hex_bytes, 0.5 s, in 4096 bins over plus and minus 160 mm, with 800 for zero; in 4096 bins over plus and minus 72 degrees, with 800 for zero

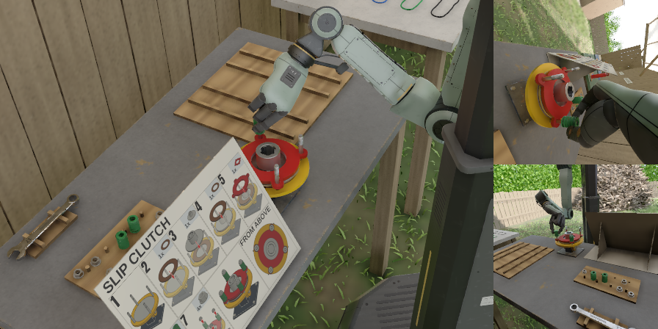R -34 993 1184, -57 80 16, -29 -2 -96, 8, tips 19 38 148, 21 76 149, 8 54 76, -13 51 67. Base. Camera 1149, -4 69 72, 100 6 0

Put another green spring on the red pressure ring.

87E7FE8B4800800800FFF800800800800800800800800800800800800800800800
